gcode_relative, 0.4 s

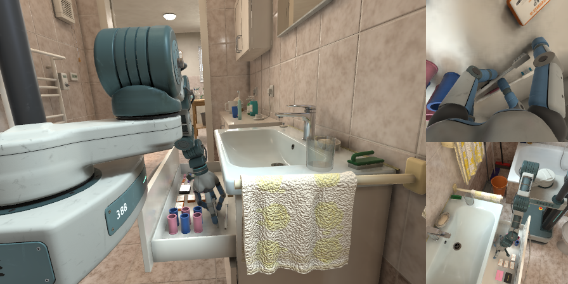R 309 520 530, 27 -6 -96, 96 -1 27, 8, tips 0 -12 157, 97 0 156, 0 15 157, -98 0 156. Camera 300 -293 995, 2 97 -22, 100 -3 -5

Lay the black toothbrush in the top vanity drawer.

G91 G1 X-1.8 Y0.3 Z4.0 A0.0 B0.0 C0.0 S36.3
M100 (thumb) 0.0 -14.3 0.4
M100 (index) 18.2 0.0 -10.8
M100 (middle) 0.0 13.3 0.6
M100 (ring) -17.8 0.0 -10.9
